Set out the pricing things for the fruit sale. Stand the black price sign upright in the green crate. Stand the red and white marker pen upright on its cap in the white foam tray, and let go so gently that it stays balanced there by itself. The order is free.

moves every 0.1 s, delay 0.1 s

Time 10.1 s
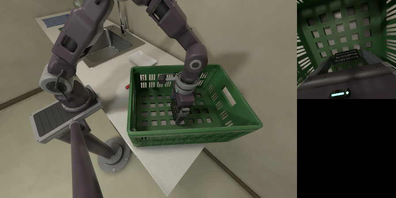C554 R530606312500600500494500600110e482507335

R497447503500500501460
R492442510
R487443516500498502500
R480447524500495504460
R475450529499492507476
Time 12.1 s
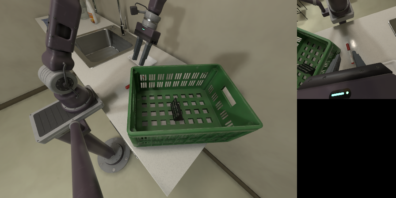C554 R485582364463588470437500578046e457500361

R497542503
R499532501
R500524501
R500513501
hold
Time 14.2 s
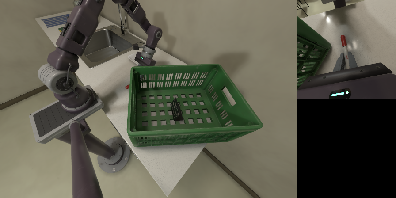C554 R482614365463587467433500574016e464514372

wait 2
R501489501502500498500
R501478503504499495500
R502470508509497490500
R503470512513495486500
R505471517517493483500
R505473521519493481500
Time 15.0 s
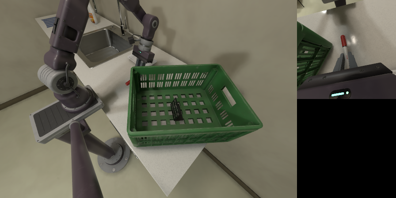C554 R483605368474593475431500572016e456503366

R505476524521493481500
R505480526521493482500
R505482528522493482500
R504484530523493482500
R504486532523493482500
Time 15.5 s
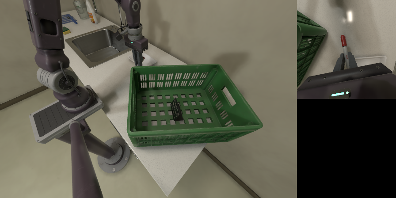C554 R485594379505600506423500563016e440488351

R504487532523493483500
R503489531522493485500
R502491528521493487500
R503493526519494488500
R503494526518495489500
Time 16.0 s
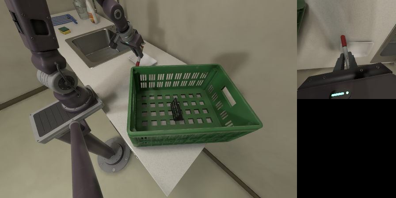C554 R487588393527586543416500554016e437483341

R502494527517495490500
R501495529518495490500
R500496533520494490500
R500499533520494491500
R499502532517495494500
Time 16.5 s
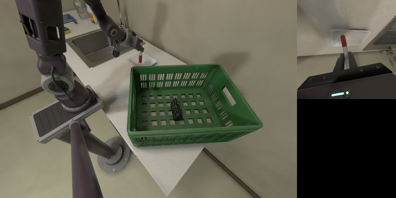C554 R488586406537564567412501547016e452487337

R500506526511497496500
R500511519
R500511511
hold
hold
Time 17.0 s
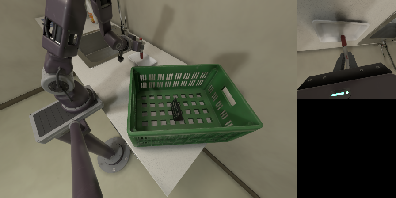C554 R487589417537550578410500543016e466497345

hold
R500505500
R500509500
R500512500
R500511500
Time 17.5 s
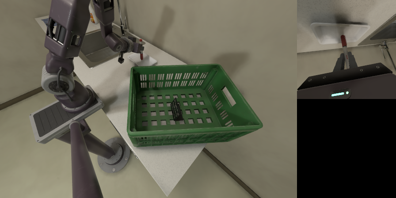C554 R487591418537550578410500543016e467498347

R500509500
R500506500
R501504500
R501503500
hold
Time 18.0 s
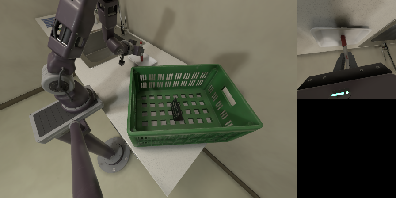C554 R488595418537550578410500543016e470502349

hold
R500500500500500500500
hold
hold
hold
R500500500500500500511
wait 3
R500499500500500500521
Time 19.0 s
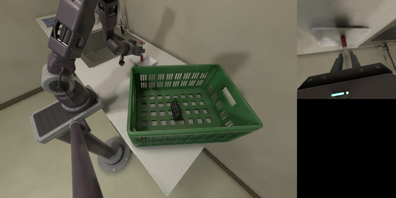C554 R488595418537550578410500543027e471502349

R499494499
R499485498
R499473496
R499463496
R498456497
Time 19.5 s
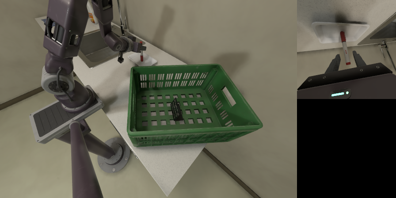C554 R487588417537550578410500543048e466497346

R499454498
R499456499
R500462499
R500469500500500500500
R500476500
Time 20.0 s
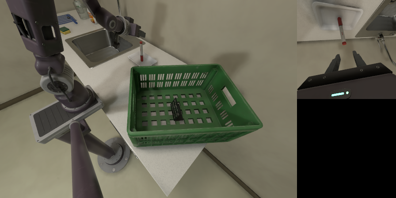C554 R487568416537550578410500543048e446484333

R500485500
hold
R500499500
hold
hold
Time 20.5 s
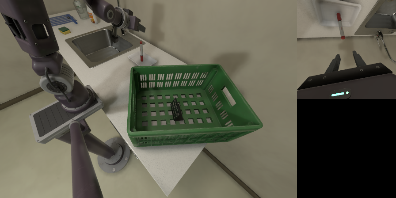C554 R487563416537550578410500543048e440482330

hold
hold
hold
hold
hold
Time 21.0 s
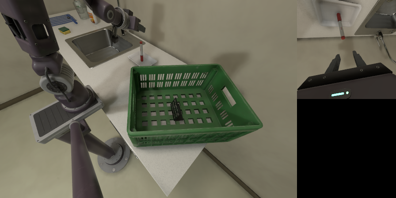C554 R487563416537550578410500543048e440482330

done
